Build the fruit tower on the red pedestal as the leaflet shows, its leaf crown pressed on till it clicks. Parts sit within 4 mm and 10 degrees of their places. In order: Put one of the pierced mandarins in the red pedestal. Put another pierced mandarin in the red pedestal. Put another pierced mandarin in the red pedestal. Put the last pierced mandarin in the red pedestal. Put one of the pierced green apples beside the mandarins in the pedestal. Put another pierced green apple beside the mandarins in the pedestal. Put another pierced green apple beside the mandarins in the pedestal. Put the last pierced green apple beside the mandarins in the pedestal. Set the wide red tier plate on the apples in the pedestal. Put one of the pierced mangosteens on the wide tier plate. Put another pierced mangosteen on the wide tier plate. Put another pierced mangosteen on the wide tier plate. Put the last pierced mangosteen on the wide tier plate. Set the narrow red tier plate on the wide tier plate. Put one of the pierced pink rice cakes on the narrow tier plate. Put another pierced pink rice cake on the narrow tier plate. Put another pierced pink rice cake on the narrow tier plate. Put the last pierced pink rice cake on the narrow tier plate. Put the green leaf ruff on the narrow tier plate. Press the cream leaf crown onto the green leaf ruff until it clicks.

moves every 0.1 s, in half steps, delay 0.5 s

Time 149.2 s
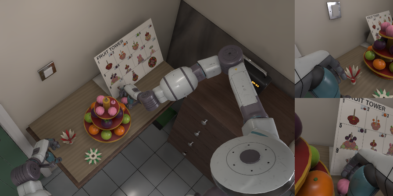C561 R500882454470595501466488593050t521523653i530593655m505594655e628789464 L425850364540591514533500405045t521475653i530408655m506412654e460816231

Lm500501492
Lm500499494
Rt500502500i500499500m500499500 Lt500494501i500501500m500499496
Rt500505500i500495500m500495500 Lt500490501i500504501
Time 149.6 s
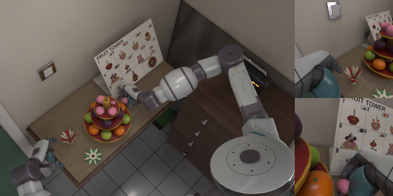C561 R500882454470595501466488593050t521523653i530593655m505594654e628789464 L425850364540591514533500406079t521509653i522374654m508446603e460816231

Rt500508500i500492500m500492500 Lt500489501i500507501
Rt500510500i500490500m500490500 Lt500489501i500506500
Rt500503500i500494500m500495500 Lt500490500i500506499
Rt500497500i499500500m500495500 Lt500489500i499503498
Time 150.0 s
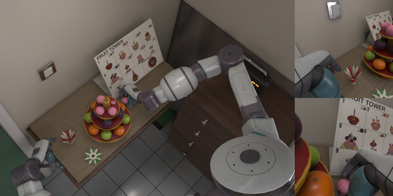C561 R500882454470595501466488593049t521523653i530593655m505593654e628789464 L425850364540591514533500405082t521512652i522374654m508445593e460816231

Rt500505499i499495499m500499499 Lt500490499
Rt501513498i500491498m501498499 Lt500490495i499503499
Rt501515497i500491498 Lt501489487i500507500
Rt501512497 Lt502489482i500509495
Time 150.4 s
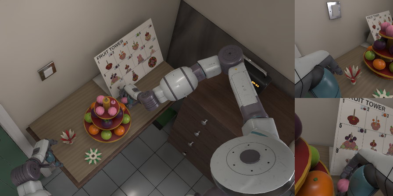C561 R500882454470595501466488593034t521530653i530585655m505584655e628789464 L425850364540591514533500405063t521499653i522386657m508445593e460816231

Rt501513497i499490498m500496499 Lt502495488i502510489
Rt502513497 Lt501498493i502509485
Rt502514497i500489497 Li501504492
Rm500495499 Li501504492
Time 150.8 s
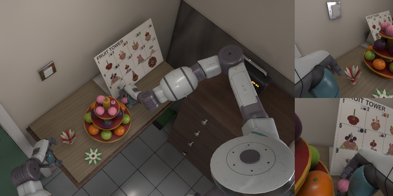C561 R500882454470595501466488593032t521531653i530584655m506583654e628789464 L425850364540591514533500405043t522483647i521392655m508445593e460816231

Lt500498499i500501501
Rt502515497 Lt500500501i500500499
R500498500 Lt500501502i500500499
R500484500t502516496i499489497 L515508503498498506500t500497501i501505497m500500498
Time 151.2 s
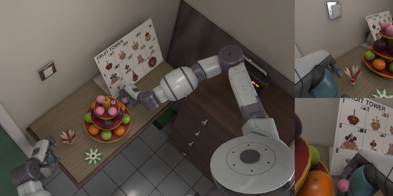C561 R500882454470595501466488593032t521531653i530584655m506583654e628789464 L425850364540591514533500405031t524477634i523405641m508445593e460816231

R500462500e502472501 L533522508495498511500t500501499i500500499m500501500
R500434500t502517496 L560540514492498519500t500499500i500501500
R499412497 L580554520492498523500t500496499i500503499m500500498
R498396492500496500500t502518496i499488497m500495498 L595564523491498525500t500501500i500499500m500499500
R493384486500490500500e517436499 L601568525489496527500t500499500i500501500m500500499
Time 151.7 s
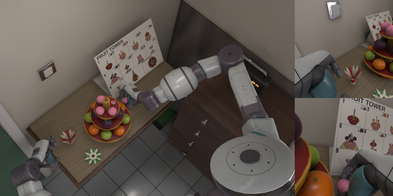C561 R500881454470595501466488593032t521531653i531583655m506583655e628789464 L425850364540591514533500405030t524476634i524406638m508445593e460816231

R490382476498488499500e514432497 L599570525491496528500t500503499i500498498m500500502
R485382466498488499500e502438494 L591570522491498525500
R478388457500486500500e496440492 L573558517492498523500m500500501
R477394448500486500500 L550546512492498519500
